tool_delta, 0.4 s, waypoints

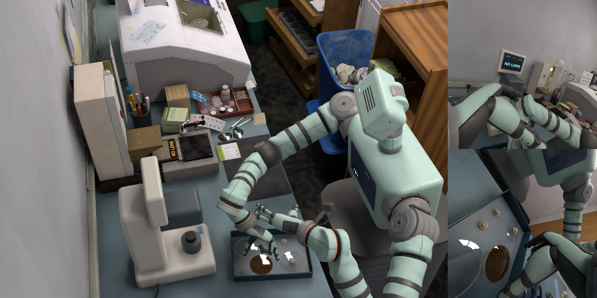R 69 1330 811, -6 92 -39, 98 -1 -19, 61, tips 13 -11 103, 13 89 104, 6 36 63. L 106 1087 809, -11 44 89, 99 10 7, 81, tips 13 10 103, 18 -89 104, 3 -89 105. Camera 1387, -2 73 69, 100 3 0

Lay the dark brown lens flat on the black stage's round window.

R523501549501500499501t500500500i500501500m500500500 L501500500500500500500
